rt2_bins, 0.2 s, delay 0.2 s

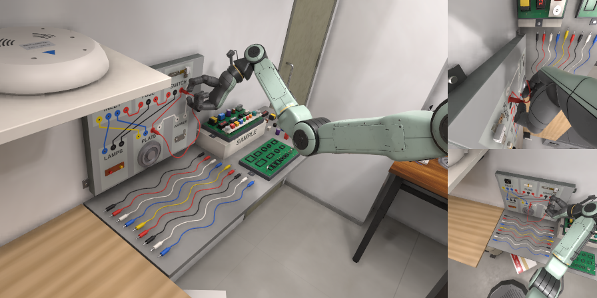R 723 390 288, -2 100 -5, -8 -6 -99, 6, tips 22 39 129, 24 74 131, 8 52 89, -14 49 80. Base. Camera -302 610 790, 78 -29 -55, -26 -96 13

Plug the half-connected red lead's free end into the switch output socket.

0 128 128 128 128 128 128 252 128 131 128 128 125 128 128 128 128 128 128 128 128 128 128
